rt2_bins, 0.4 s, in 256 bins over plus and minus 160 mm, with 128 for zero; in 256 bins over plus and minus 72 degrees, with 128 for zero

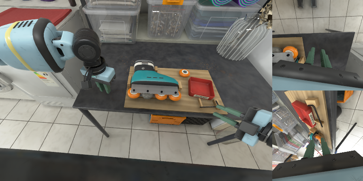R 414 -306 823, 71 52 -47, -61 11 -79, 22. L 480 161 831, 0 0 -100, 26 96 0, 20. Base. Camera 214 5 1208, 58 4 -81, 7 -100 0

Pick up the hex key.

0 134 110 112 109 115 120 204 128 128 128 128 128 128 208 128 128 128
